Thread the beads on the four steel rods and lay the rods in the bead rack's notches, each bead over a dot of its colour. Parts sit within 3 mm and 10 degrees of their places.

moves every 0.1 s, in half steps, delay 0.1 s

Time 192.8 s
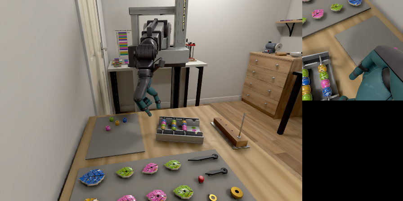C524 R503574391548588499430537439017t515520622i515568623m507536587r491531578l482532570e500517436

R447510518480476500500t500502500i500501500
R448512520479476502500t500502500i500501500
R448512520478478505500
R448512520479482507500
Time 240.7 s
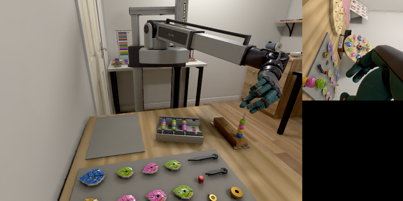C524 R580555361417554485505480402028t515526622i524569623m506569623r491532578l482532570e604527417

R502504499514486529500
R500504500513488525500
R498502501511490521500
R498502501509492516500
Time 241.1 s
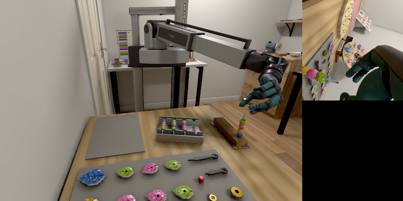C524 R581555361410539482516492402028t515526622i524569623m506569623r491532578l482532570e605530417

R498502501507496510500
R497500499503498507500
hold
hold
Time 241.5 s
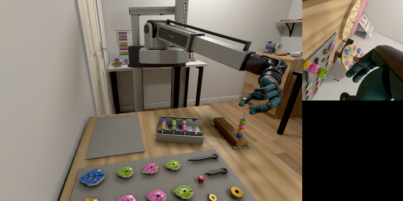C524 R581555361407531480520498402028t515526622i524569623m506569623r491532578l482532570e606532418

R497518499
R499536498
R499552498
R498560501
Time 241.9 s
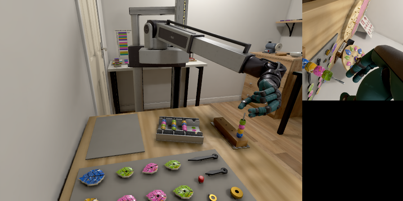C524 R580559361407531480520498402028t515526622i524569623m506569623r491532578l482532570e606535418

R498562501
R499556498
R499544498
R497530499501498497500
